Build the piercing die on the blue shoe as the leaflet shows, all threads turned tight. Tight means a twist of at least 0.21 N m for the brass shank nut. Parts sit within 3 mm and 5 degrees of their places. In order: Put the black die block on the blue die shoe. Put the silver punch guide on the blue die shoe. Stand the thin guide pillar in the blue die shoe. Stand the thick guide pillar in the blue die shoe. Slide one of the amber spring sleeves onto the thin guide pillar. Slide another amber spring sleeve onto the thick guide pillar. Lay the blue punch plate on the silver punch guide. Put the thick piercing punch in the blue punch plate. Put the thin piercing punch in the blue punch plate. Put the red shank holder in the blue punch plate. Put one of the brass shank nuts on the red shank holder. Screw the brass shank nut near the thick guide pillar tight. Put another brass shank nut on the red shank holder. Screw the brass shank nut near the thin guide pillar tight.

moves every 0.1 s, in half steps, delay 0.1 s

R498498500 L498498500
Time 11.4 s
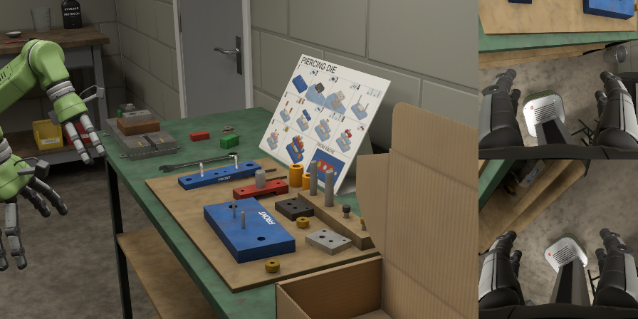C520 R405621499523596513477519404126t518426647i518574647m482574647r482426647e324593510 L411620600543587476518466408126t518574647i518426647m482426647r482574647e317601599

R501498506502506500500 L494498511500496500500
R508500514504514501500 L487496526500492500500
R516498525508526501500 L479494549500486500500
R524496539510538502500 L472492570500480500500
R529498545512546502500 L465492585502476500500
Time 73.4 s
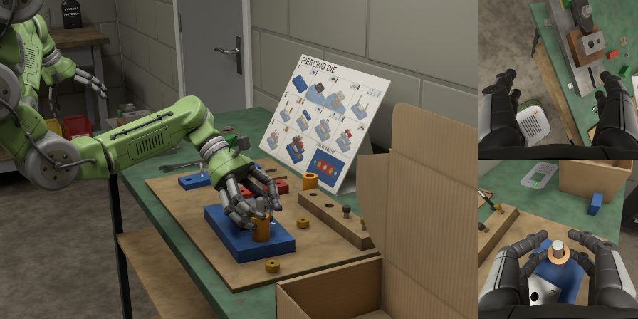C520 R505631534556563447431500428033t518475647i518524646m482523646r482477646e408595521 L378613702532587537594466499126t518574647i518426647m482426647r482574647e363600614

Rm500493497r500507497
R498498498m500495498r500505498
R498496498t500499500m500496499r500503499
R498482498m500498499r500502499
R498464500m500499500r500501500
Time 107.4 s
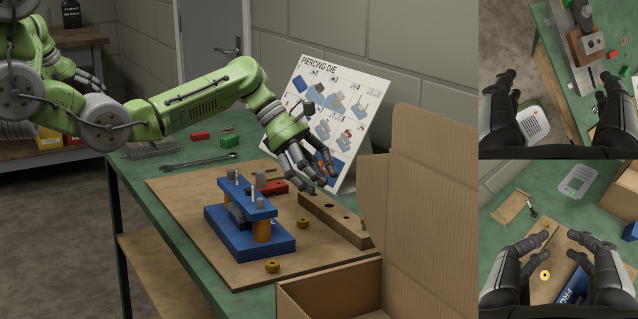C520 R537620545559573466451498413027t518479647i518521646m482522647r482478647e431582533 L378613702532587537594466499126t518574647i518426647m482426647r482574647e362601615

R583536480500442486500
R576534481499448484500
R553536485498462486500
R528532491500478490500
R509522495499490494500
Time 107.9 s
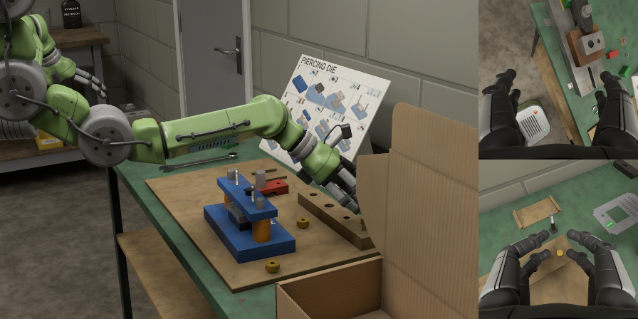C520 R556629542575566494493500400027t518479647i518521646m482521647r482478647e434586526 L378613702532587537594466499126t518574647i518426647m482426647r482574647e362601615

R500508498
R498504500
R498502500
hold
hold
hold
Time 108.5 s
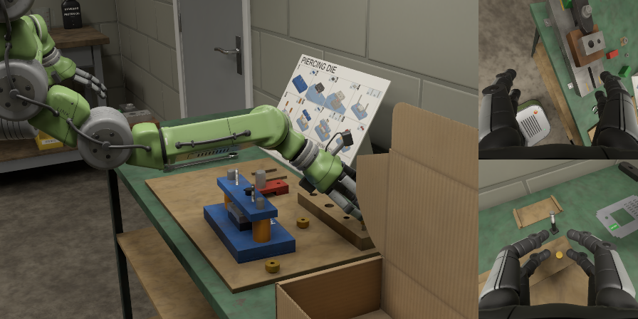C520 R557631542576564496495500400027t518479647i518521646m482521647r482478647e434587525 L378613702532587537594466499126t518574647i518426647m482426647r482574647e362601615

R498510498t500503500i500498500m500497500r500503500
R499520496t500508500i500492500m500491500r500509500
R499520496t500502499i500498499m500498499r500503499
R498514498t500505498i500492497m500492497r500508497
R498506498t500504500i500497500m500496500r500504500
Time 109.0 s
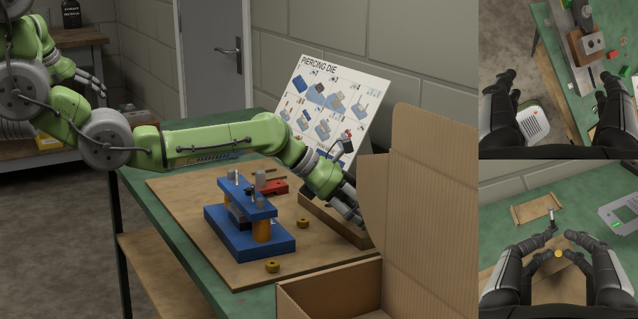C520 R557635541576565496495500400018t518483646i518517646m482516646r482484646e435587525 L378613702532587537594466499126t518574647i518426647m482426647r482574647e362601615

Rt500503501m500497501
Rt500502501i500499502m500503501r500497501
Rt500503500i500497501
Rt500502499i500498499m500496498r500505498
Rt500505498i500493497m500489497r500511497
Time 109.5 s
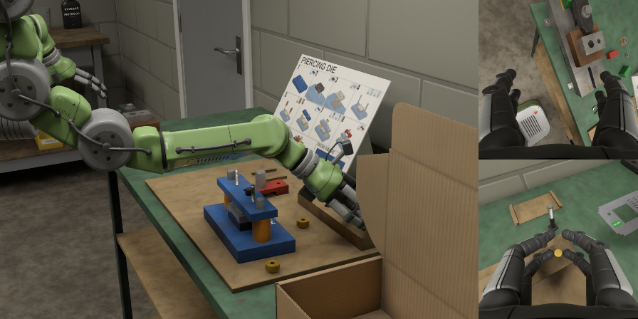C520 R557636541576564496495500400008t518489646i518513647m482516646r482484647e435587525 L378613702532587537594466499126t518574647i518426647m482426647r482574647e362601615

Rt500501500i500498500m500499500r500501500
Ri500499500m500499500r500501500
Rt500502500i500496499m500495498r500506498
R498496500t500506497i500490495m500489495r500512495
R500484500t500506497i500490496m500488495r500512495
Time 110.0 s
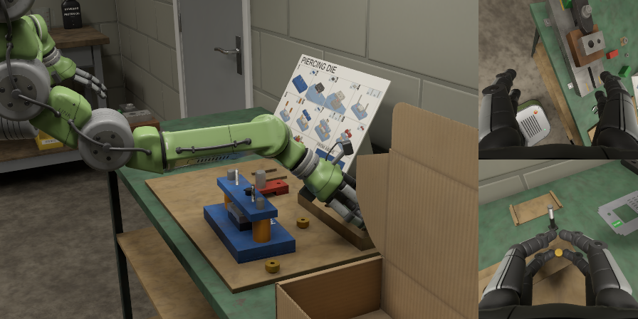C520 R557636541576564496495500400000t518492646i518508645m482514646r482487646e435587525 L378613702532587537594466499126t518574647i518426647m482426647r482574647e362601615

R500468500i500493497
R498458498t500498501i500502501m500498499r500502499
R492454499502502500500
R470452507502510502500
R444456517501518506500t500501499i500499499m500495498r500505498
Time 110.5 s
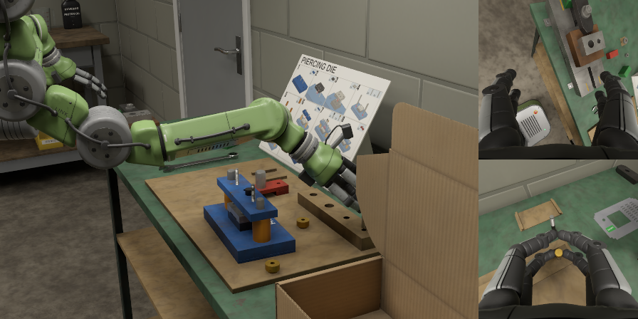C520 R556626542576565496494501400000t518491645i518507645m482514646r482487646e434586525 L378613702532587537594466499126t518574647i518426647m482426647r482574647e362601615

R423460521501526506500t500505498i500494497m500490496r500510496
R412464526501532506500t500506498i500492497m500488496r500512496
R408466527501534504500t500505498i500493497
R408466527499534504500t500498500i500502501m500498499r500502499
R408466527498534502500m500498499
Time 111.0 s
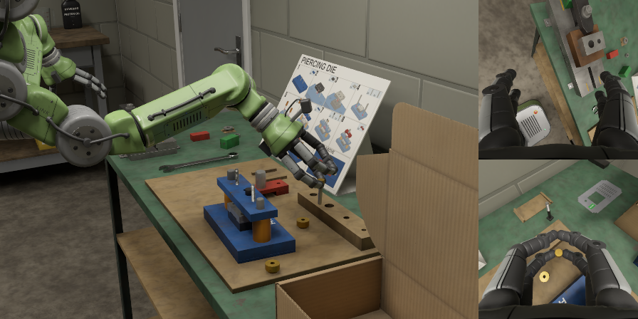C520 R534616548570568477468501405000t518493645i518505644m482513646r482488646e423586527 L378613702532587537594466499126t518574647i518426647m482426647r482574647e362601615

R410466527498534502500
R410468527498534500500t500501500i500499500m500495499r500505498
R408468527498534498500t500505498i500494497m500490496r500510496
R410476525496532497500t500506498i500492497m500488496r500512496
R419490523496530497500i500493497
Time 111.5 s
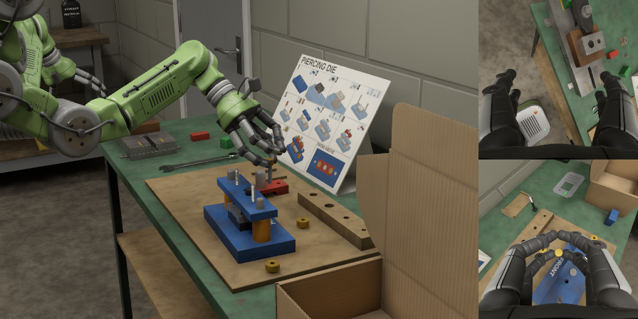C520 R509607555560567457441500419000t518493644i518506644m482513646r482488646e417583530 L378613702532587537594466499126t518574647i518426647m482426647r482574647e363601615

R442510517496522497500t500498501i500502501m500498499r500502499
R468526507496514497500r500502499
R486522500
R494512499t500501499i500499499m500495498r500505498
Rt500505498i500494497m500490496r500510496
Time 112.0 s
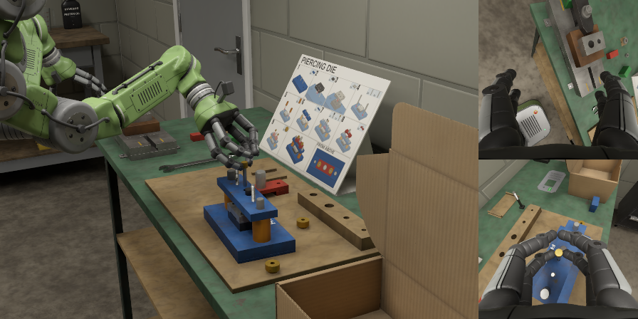C520 R498610558555564447431500428000t518491645i518507645m482514646r482487646e415582532 L378613702532587537594466499126t518574647i518426647m482426647r482574647e362601615

Rt500506498i500492497m500488496r500511496
Ri500493497r500511496
Rt500498501i500502501m500498500r500502500
Rr500502499
hold
Rt500501499i500499499m500495498r500505498
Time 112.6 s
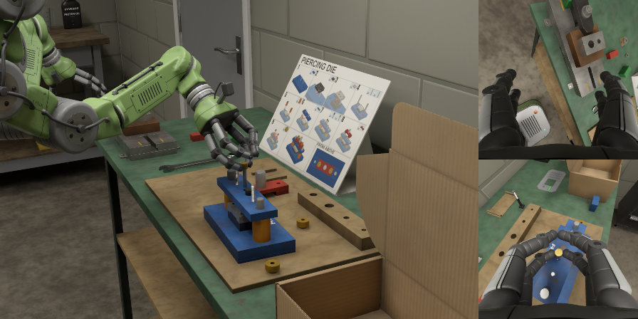C520 R498610558555564447431500428000t518492645i518507645m482514646r482487646e415582532 L378613702532587537594466499126t518574647i518426647m482426647r482574647e362601615

Rt500504498i500494497m500490496r500510496
R498500498t500505497i500492496m500488495r500512495
R498504498i500493497
R500508498t500498501i500502501m500498499r500502499
R500510498
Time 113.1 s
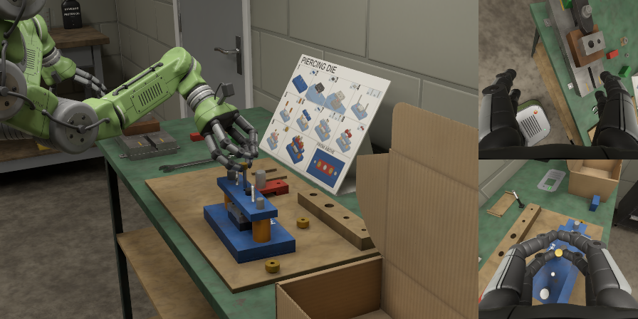C520 R498611558555564447431500428000t518493644i518505643m482513646r482488645e415582532 L378613702532587537594466499126t518574647i518426647m482426647r482574647e362601615

R499510496
Rt500501499i500499500m500495498r500505498
Rt500505498i500494498m500490497r500510497
R498500498t500506498i500492497m500488496r500511496
Rt500505498m500489496r500511496
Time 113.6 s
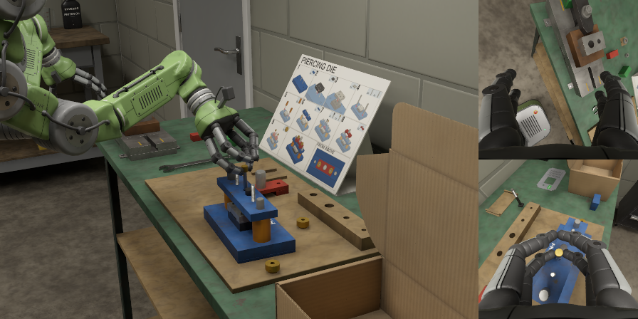C520 R498613558555564447431500428000t518493645i518506644m482513646r482488645e415583532 L378613702532587537594466499126t518574647i518426647m482426647r482574647e362601615

Rt500498501i500502501m500498499r500502499
R498494498
R498490498
R500490498t500501499i500499499m500495498r500505498
R498492498t500505498i500494497m500490496r500510496
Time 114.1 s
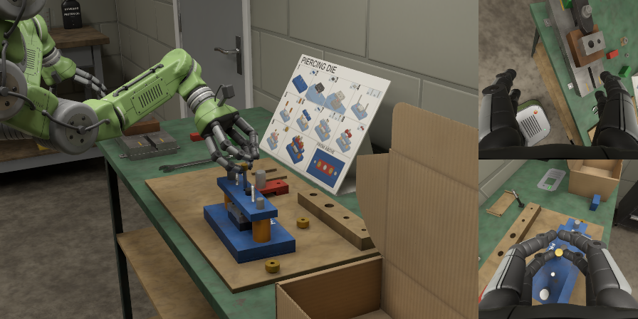C520 R498612558555564447431500428000t518491646i518507645m482514646r482487646e415582532 L378613702532587537594466499126t518574647i518426647m482426647r482574647e362601615

Rt500506497i500492496m500488495r500511495
Rt500505498i500493497m500489496r500511496
Rt500498501i500502501m500498500r500502500
hold
Rm500497499
Rt500501499i500499499m500495498r500505498
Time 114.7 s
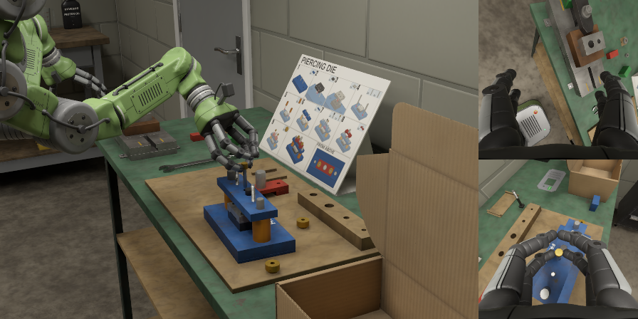C520 R498611558555564447431500428000t518491645i518507645m482514646r482487646e415582532 L378613702532587537594466499126t518574647i518426647m482426647r482574647e362601615

Rt500505498i500494497m500490496r500510496
Rt500506497i500492496m500488495r500512495
Ri500493497
R499500496t500498500i500502501m500498499r500502499
R499504496t500498501
R499508496
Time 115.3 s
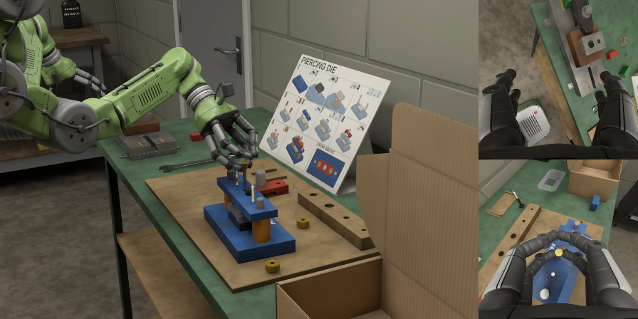C520 R498611558555564447431500428000t518493644i518506644m482513646r482488646e415582532 L378613702532587537594466499126t518574647i518426647m482426647r482574647e362601615

R498510498t500502500i500498500m500494498r500506498
R498508498t500505498i500493497m500489496r500511496
Rt500505498i500492497m500488496
Ri500494497m500490496r500510496
Rt500498501i500502501m500498500r500502500
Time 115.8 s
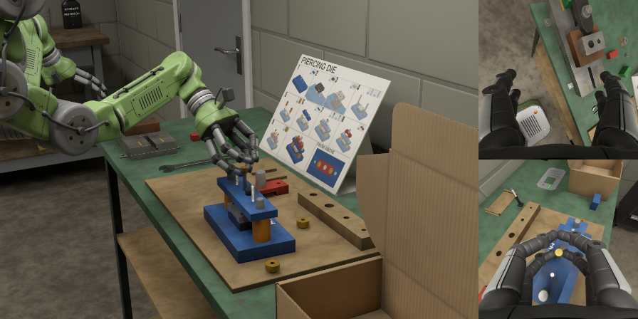C520 R498613558555564447431500428000t518493645i518505644m482513646r482488646e415583532 L378613702532587537594466499126t518574647i518426647m482426647r482574647e362601615

Rm500498499r500502499
R498502498t500499500i500502501
R498508500t500502499i500498499m500494498r500506498
R498514500t500506498i500493497m500489496r500511496
R498524498t500506497i500492496m500488495r500512495
R498528498t500504498i500494497m500490496r500510496
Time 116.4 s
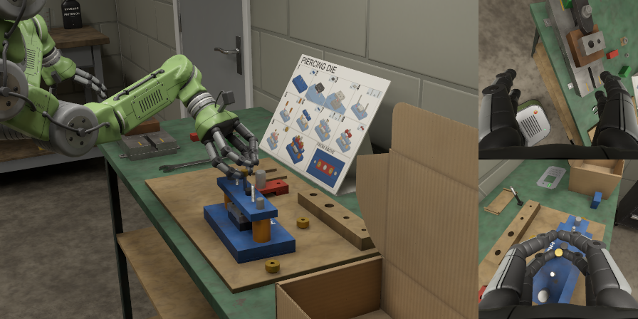C520 R498616558555564447431500428000t518493645i518506644m482513646r482488646e415584532 L378613702532587537594466499126t518574647i518426647m482426647r482574647e362601615

R498524498t500498500i500502500m500498499r500502499
R498518498t500498501i500502501
R498514498i500502501
R498510498t500502499i500498499m500494498r500506498
R498508498t500505498i500493497m500489496r500511496
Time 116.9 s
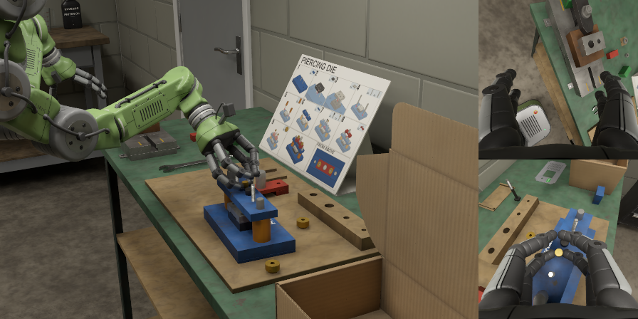C520 R498622558555564447431500428000t518491645i518507645m482514646r482487646e415585532 L378613702532587537594466499126t518574647i518426647m482426647r482574647e362601615

R498508498t500505497i500492496m500488495
Rt500504498i500494497m500489496r500510496
Rt500498501i500502501m500497499r500502499
hold
hold
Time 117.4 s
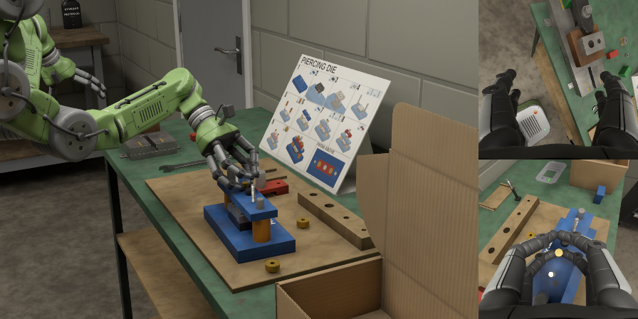C520 R498622558556564447431500428000t518492645i518506644m482514645r482488645e415586532 L378613702532587537594466499126t518574647i518426647m482426647r482574647e363601615

Rt500502499i500497499m500494498r500506498
Rt500501499i500499499m500495499r500505499
R499506496t500496500i500504501m500499500r500499500
R499504496t500490501i500511502m500504501r500495501
Rt500490501i500512502m500506501r500493501
Rt500493501m500506501r500493501
Rt500497501i500505501m500507502r500492502
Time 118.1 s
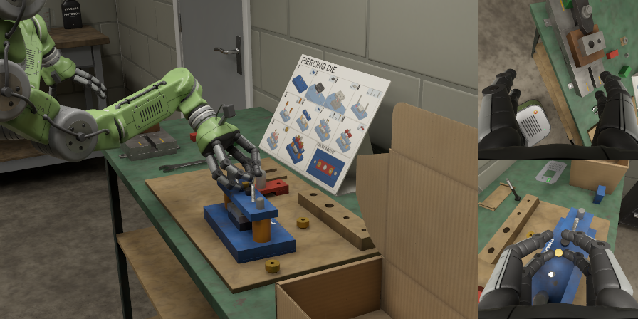C520 R498622558555564447431500428015t518484646i518515646m482515645r482486645e415586532 L378613702532587537594466499126t518574647i518426647m482426647r482574647e362601615

R497498495r500493502
R497492495m500506502r500493502
R498486498m500504501
R500484498m500499500r500501500
R498488498
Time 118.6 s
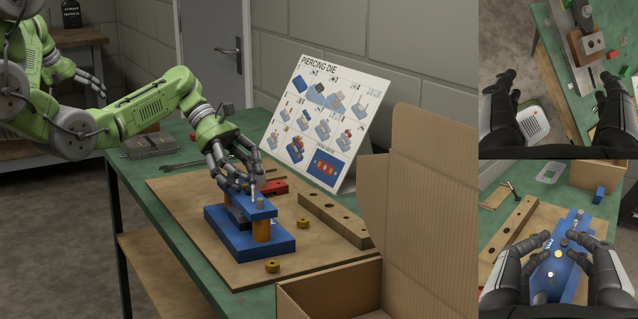C520 R498621558555564447431500428023t518481647i518519647m482522647r482477647e415585532 L378613702532587537594466499126t518574647i518426647m482426647r482574647e362601615

R498494498r500503499
hold
hold
hold
R501490508500494510500t500495500i500506500m500505500r500495500
R504480525501486520500t500489500i500511500m500510500r500489500
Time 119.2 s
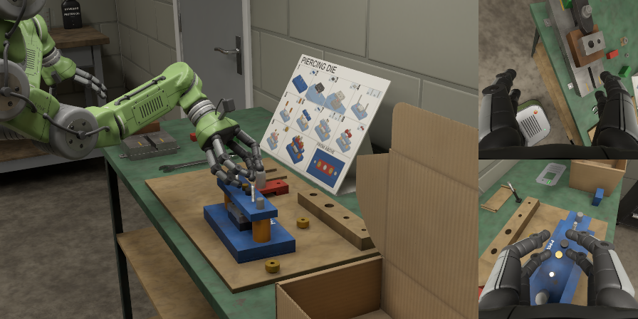C520 R498619558555564447431500428023t518480647i518519647m482520647r482480646e415585532 L378613702532587537594466499126t518574647i518426647m482426647r482574647e362601615

R509470542501478533500t500484500i500516500m500515500r500485500
R511468557501470543500r500488500
R513478565504462547500
R514494571508456550500
R514512571510452548500
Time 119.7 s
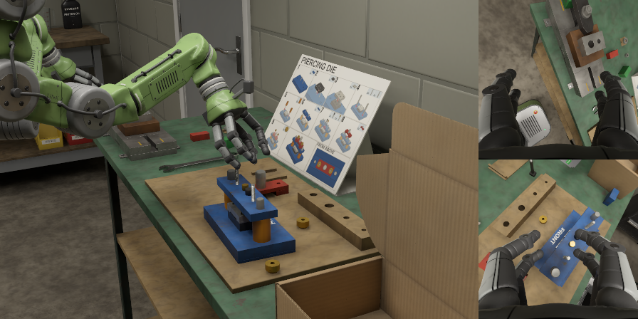C520 R500613572542581459453481414055t518464647i518535647m482535647r482465646e423576541 L378613702532587537594466499126t518574647i518426647m482426647r482574647e362601615

R514528571513450545500r500499500
R514542571515448543500
R514550571518446540500m500501500
R514556571522446536500
R515560567523450532500
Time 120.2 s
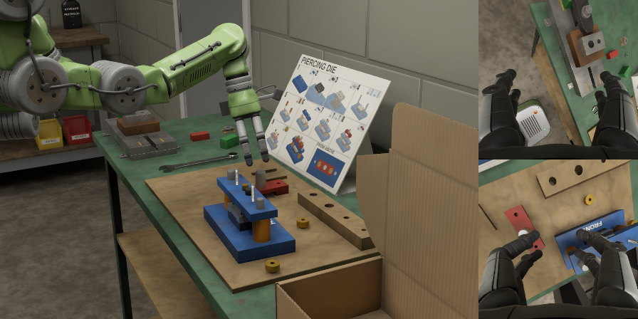C520 R504622593518597482507481402056t518464647i518536647m482536647r482464646e437569551 L378613702532587537594466499126t518574647i518426647m482426647r482574647e362601615

R511564553520460524500
R508564536518470515500
R503554517511484508500
R499540504
R496524497
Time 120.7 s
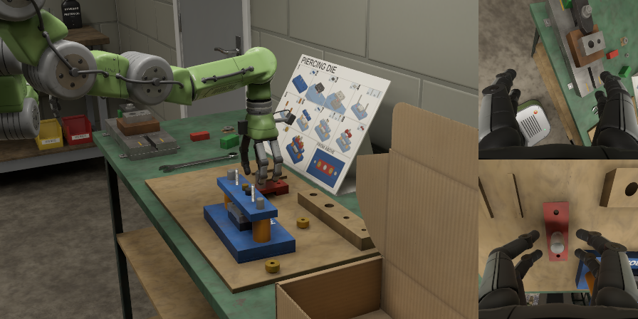C520 R506639607499600499541499409056t518464647i518536647m482536647r482464646e448567557 L378613702532587537594466499126t518574647i518426647m482426647r482574647e362601615

R496510497502500498500
hold
hold
R500500498
hold
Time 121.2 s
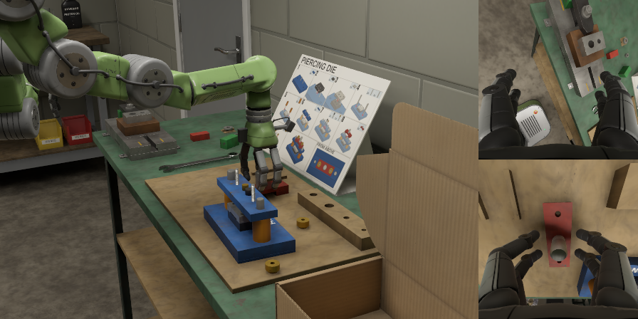C520 R506642607500600500541500409056t518464647i518536647m482536647r482464646e448568556 L378613702532587537594466499126t518574647i518426647m482426647r482574647e362601615

hold
hold
R497508495t500505500i500495500m500495500r500505500
R497516495
R497518495t500505500i500495500m500495500r500505500
R499514496t500505500i500495500m500494500r500505500
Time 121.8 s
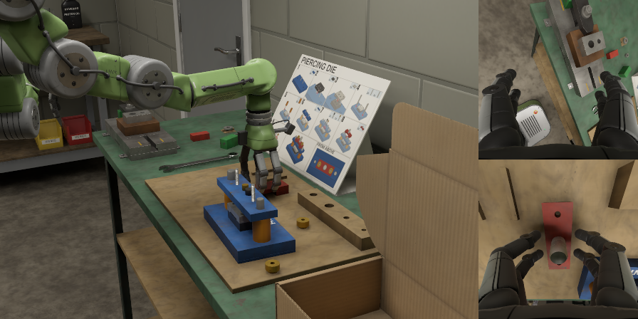C520 R506644607500600500541500409050t518467647i518533647m482533647r482467646e448569556 L378613702532587537594466499126t518574647i518426647m482426647r482574647e362601615

R499510496t500505500i500494500m500494500r500505500
R498508498t500506500i500494500m500494500r500505500
Rt500501500i500499500m500498500r500501500
Rt500507498i500490497m500490497r500509498
Rt500513496i500481494m500480494r500518495
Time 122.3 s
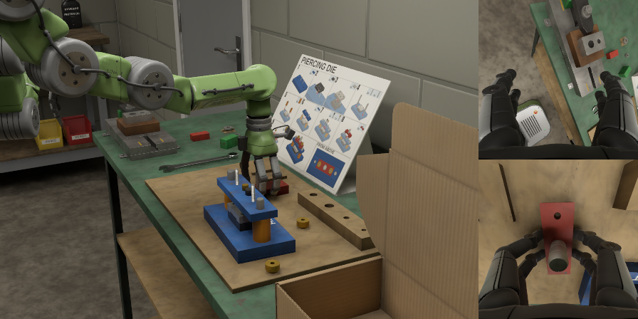C520 R506647607500600500541500409041t518471647i518529647m482529647r482471647e448570557 L378613702532587537594466499126t518574647i518426647m482426647r482574647e362601615

Rt500517494i500475491m500475491r500524492
Ri500476492
R499496496
R499480494500502500500
R498460487500510500500
R501432472500528498500
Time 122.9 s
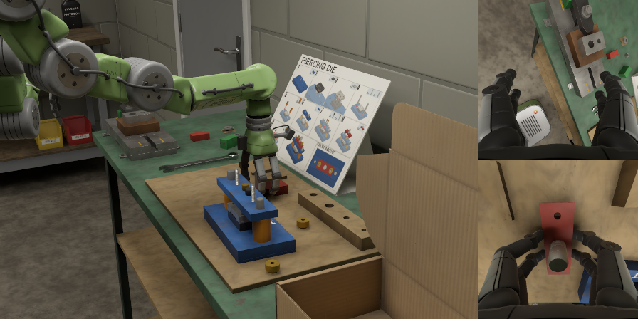C520 R505645606499600500540500408038t518473646i518527646m482527646r482473646e448570556 L379614703532587537594466499126t518574647i518426647m482426647r482574647e362601615

R498410453500544498500
R496402440500556500500
R497404435500562500500
R500412431500568502500
R500422427500572502500
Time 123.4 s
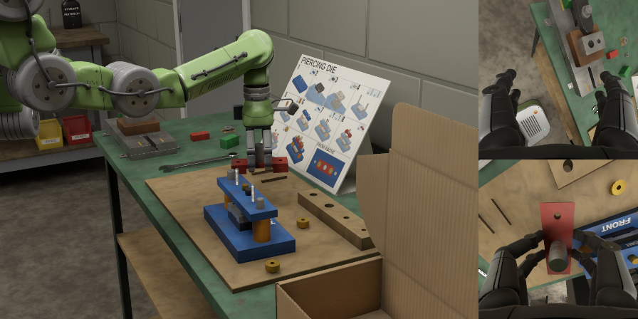C520 R505624592501600501494501400038t518473646i518527646m482527646r482473646e443570547 L378613702532587537594466499126t518574647i518426647m482426647r482574647e362601615

R499442425500574502500
R497458424498572502500
R497468424498574500500
R499472425498574500500
R498478427500572502500
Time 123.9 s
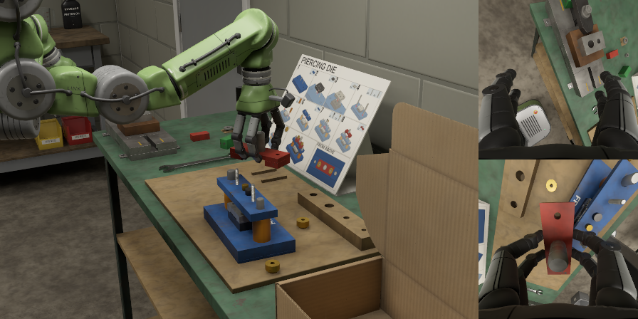C520 R505612572500600501431501427038t518473646i518527646m482527646r482473646e439570537 L378613702532587537594466499126t518574647i518426647m482426647r482574647e362601615

R497482433500566502500e493500472
R497496449498550500500e491498480
R499506467498532500500e494502487
R499508484500516500500e499504494
R499502494e502502498
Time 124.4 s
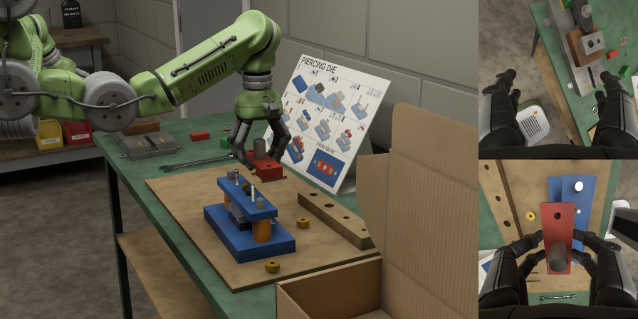C520 R505612559500600501406500466038t518473646i518527646m482527646r482473646e436571531 L378613702532587537594466499126t518574647i518426647m482426647r482574647e362601614

R498496498498500500500e504498501
Re504496503
R498494500500500500500
hold
hold
R498492498
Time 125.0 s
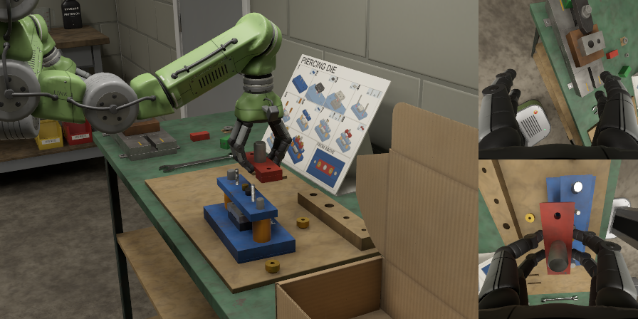C520 R505613558500600500406500467038t518473646i518527646m482527646r482473646e436572530 L378613702532587537594466499126t518574647i518426647m482426647r482574647e362601615

hold
hold
R483494495
R469494491
R462494487
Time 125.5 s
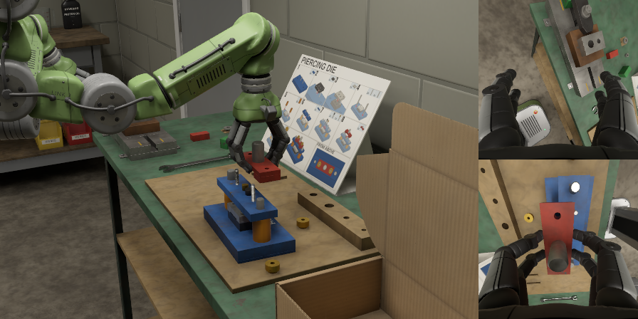C520 R503613558500600500406500467038t518473646i518527646m482527646r482473646e435572530 L379613702532587537594466499126t518574647i518426647m482426647r482574647e362601615

R462496487500498498500
R473502491
R487506496
R496506499
R498506500
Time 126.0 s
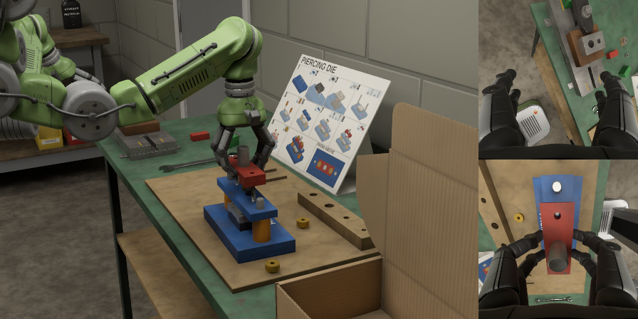C520 R496614556501600500406501466038t518473646i518527646m482527646r482473646e428574527 L378613702532587537594466499126t518574647i518426647m482426647r482574647e362601615

R498504500
R498502498
hold
hold
R496494499
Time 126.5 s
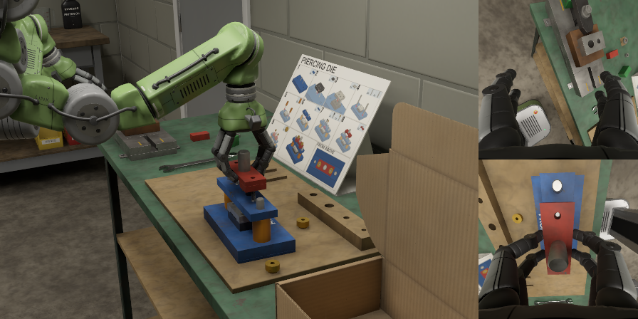C520 R497616556501600500406501466038t518473646i518527646m482527646r482473646e428576527 L378613702532587537594466499126t518574647i518426647m482426647r482574647e362601615

hold
hold
hold
R498504498502502500500
R500516498
R500522498
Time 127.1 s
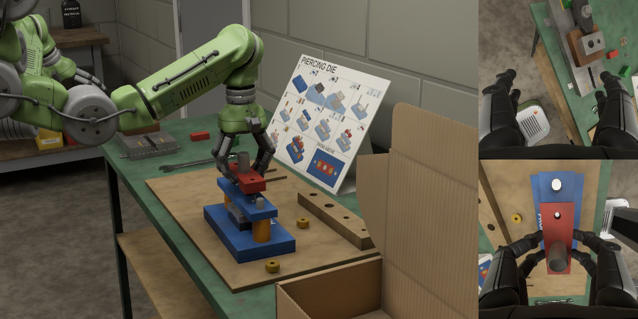C520 R496618556500600501406500466038t518473646i518527646m482527646r482473646e428576527 L378613702532587537594466499126t518574647i518426647m482426647r482574647e362601615

R498520500
R498514498500500500500
R498508498
R498500498
hold
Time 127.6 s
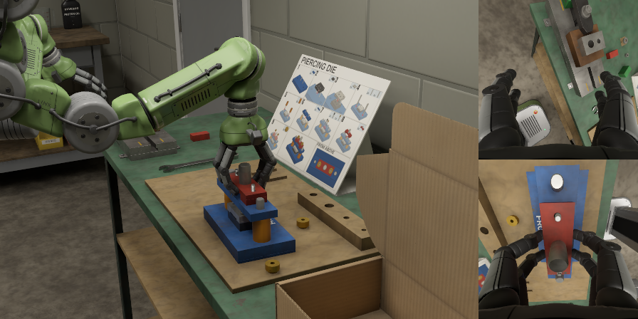C520 R497623556500600501406500466038t518473646i518527646m482527646r482473646e427580527 L378613702532587537594466499126t518574647i518426647m482426647r482574647e362601615

hold
R498500500t500512497i500482495m500482495r500518495
R498498500t500504499i500494499m500494499r500506499
Rt500499500i500501500m500501500r500499500
Rt500499500i500501500m500501500r500499500
R498498498t500498500i500502500m500502500r500498500
R498494498t500498500i500502500m500502500r500498500
R496482497t500495500i500505500m500505500r500495500
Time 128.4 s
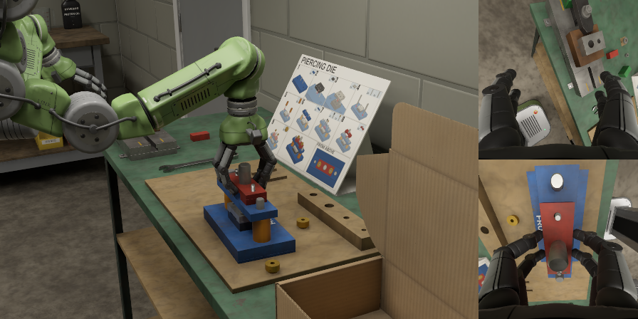C520 R497623556500600501406500466044t518470647i518530647m482530647r482470647e427580527 L378613702532587537594466499126t518574647i518426647m482426647r482574647e362601615

R496466497r500496500
R500448498500498500500
R504436499500490500500e510448504 Le500502500
R518440501500468500500r500499500e519438507 Le500504500
R530454503500444500500
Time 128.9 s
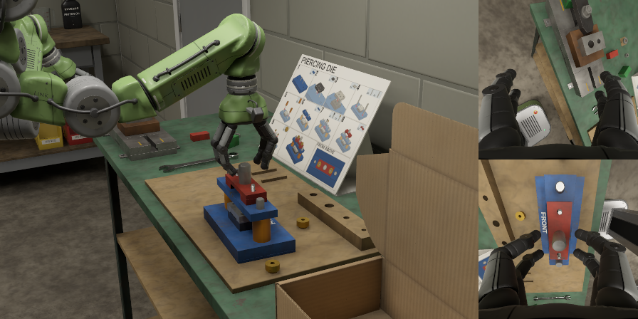C520 R498611556500600501408501460052t518466647i518534647m482534647r482466646e429572528 L378613702532587537594466499126t518574647i518426647m482426647r482574647e362601615

R537474506500432500500
R542492505500430500500
R540506505500430498500
R538516504500430498500
R538532504500430498500
